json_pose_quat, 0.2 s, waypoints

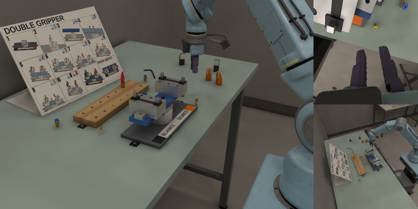R 478 -345 144, -3 -2 -100, 56 -83 0, 20. Base. Camera 94 651 549, 41 -79 -45, -88 -47 2
{"arm": {"position": [0.478, -0.345, 0.144], "rotation": [0.004, 0.956, 0.292, -0.016], "gripper": 0.020}, "base": [0.000, 0.000, 0.000]}

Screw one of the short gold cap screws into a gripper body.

{"arm": {"position": [0.465, -0.369, 0.107], "rotation": [0.002, 0.932, 0.363, -0.001]}}
